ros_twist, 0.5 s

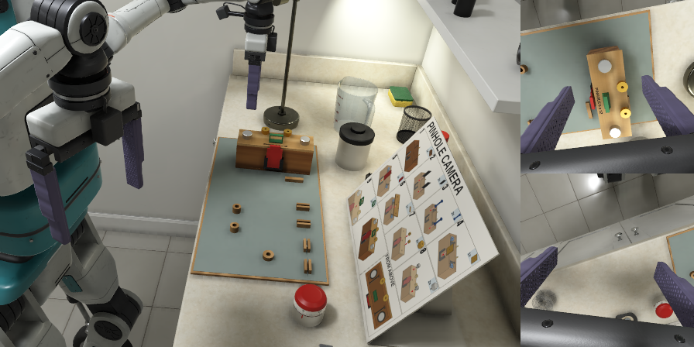R 312 -195 332, 0 0 -100, 29 96 0, 128. L 390 409 214, 0 0 -100, -16 99 0, 90. Base. Camera 612 -649 789, -14 79 -60, 97 23 8

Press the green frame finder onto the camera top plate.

finished: true
